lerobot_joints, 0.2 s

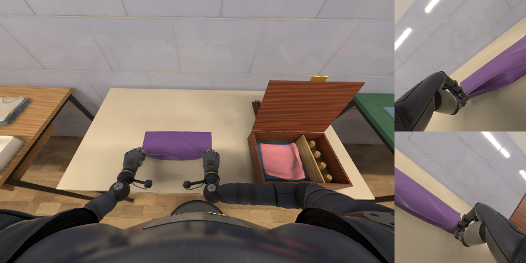R joints 22 27 -92 103 -48 -83 101, 403 -47 30, 53 -1 -85, 85 -1 53, 1, tips 15 37 125, 21 52 126, 4 55 125, -13 54 122, -27 55 109. L joints -25 43 -25 109 -64 -30 101, 408 277 30, 53 -1 -85, -85 2 -53, 0, tips 16 -39 124, 20 -55 125, 4 -54 125, -13 -54 122, -27 -56 110. Torso joints 811. Base. Head 0 57. Camera 120 0 708, 54 0 -84, 0 -100 0
{"right_j1.pos": 22.1, "right_j2.pos": 26.7, "right_j3.pos": -91.6, "right_j4.pos": 103.0, "right_j5.pos": -48.3, "right_j6.pos": -82.6, "right_j7.pos": 101.5, "right_grip.pos": 1, "right_thumb_x.pos": 14.5, "right_thumb_y.pos": 36.9, "right_thumb_z.pos": 124.6, "right_index_x.pos": 20.7, "right_index_y.pos": 51.7, "right_index_z.pos": 126.0, "right_middle_x.pos": 4.0, "right_middle_y.pos": 54.7, "right_middle_z.pos": 125.3, "right_ring_x.pos": -13.0, "right_ring_y.pos": 54.1, "right_ring_z.pos": 121.8, "right_little_x.pos": -27.4, "right_little_y.pos": 54.5, "right_little_z.pos": 109.2, "left_j1.pos": -25.1, "left_j2.pos": 42.8, "left_j3.pos": -24.9, "left_j4.pos": 108.8, "left_j5.pos": -64.0, "left_j6.pos": -30.5, "left_j7.pos": 100.9, "left_grip.pos": 0, "left_thumb_x.pos": 15.5, "left_thumb_y.pos": -39.5, "left_thumb_z.pos": 123.9, "left_index_x.pos": 20.3, "left_index_y.pos": -54.7, "left_index_z.pos": 125.3, "left_middle_x.pos": 3.7, "left_middle_y.pos": -53.6, "left_middle_z.pos": 124.9, "left_ring_x.pos": -13.0, "left_ring_y.pos": -54.3, "left_ring_z.pos": 121.8, "left_little_x.pos": -27.5, "left_little_y.pos": -56.1, "left_little_z.pos": 109.5, "t1.pos": 810.5, "forward.pos": 0.0, "left.pos": 0.0, "turn_left.pos": 0.0, "pan.pos": 0.0, "tilt.pos": 57.2}

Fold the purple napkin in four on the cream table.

{"right_j1.pos": 22.1, "right_j2.pos": 26.7, "right_j3.pos": -91.7, "right_j4.pos": 103.0, "right_j5.pos": -48.3, "right_j6.pos": -82.6, "right_j7.pos": 101.5, "right_grip.pos": 4, "right_thumb_x.pos": 14.8, "right_thumb_y.pos": 38.5, "right_thumb_z.pos": 123.9, "right_index_x.pos": 21.3, "right_index_y.pos": 58.4, "right_index_z.pos": 125.1, "right_middle_x.pos": 4.1, "right_middle_y.pos": 55.7, "right_middle_z.pos": 125.4, "right_ring_x.pos": -13.0, "right_ring_y.pos": 54.9, "right_ring_z.pos": 121.9, "right_little_x.pos": -27.3, "right_little_y.pos": 57.5, "right_little_z.pos": 109.1, "left_j1.pos": -25.1, "left_j2.pos": 42.8, "left_j3.pos": -24.9, "left_j4.pos": 108.8, "left_j5.pos": -64.0, "left_j6.pos": -30.5, "left_j7.pos": 101.0, "left_grip.pos": 3, "left_thumb_x.pos": 15.1, "left_thumb_y.pos": -38.4, "left_thumb_z.pos": 124.2, "left_index_x.pos": 20.7, "left_index_y.pos": -55.5, "left_index_z.pos": 125.0, "left_middle_x.pos": 4.1, "left_middle_y.pos": -56.0, "left_middle_z.pos": 125.1, "left_ring_x.pos": -13.0, "left_ring_y.pos": -55.1, "left_ring_z.pos": 121.9, "left_little_x.pos": -27.7, "left_little_y.pos": -57.6, "left_little_z.pos": 109.5, "t1.pos": 810.5, "forward.pos": 0.0, "left.pos": 0.0, "turn_left.pos": 0.0, "pan.pos": 0.0, "tilt.pos": 57.3}
